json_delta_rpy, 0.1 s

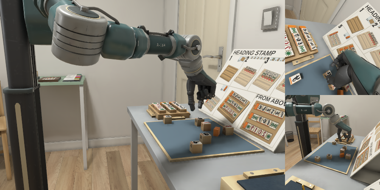R 519 -243 74, -1 0 -100, 83 55 -1, 17, tips 15 25 124, 15 70 126, 6 43 74, -10 40 66, -21 39 60. Base. Camera 196 -936 263, 19 96 -20, 98 -19 0

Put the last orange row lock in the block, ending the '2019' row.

{"arm": {"position": {"x": 4.1, "y": -19.3, "z": -1.9}, "rotation": {"roll": 0.0, "pitch": 0.0, "yaw": 2.6}, "grip": 0.17}}
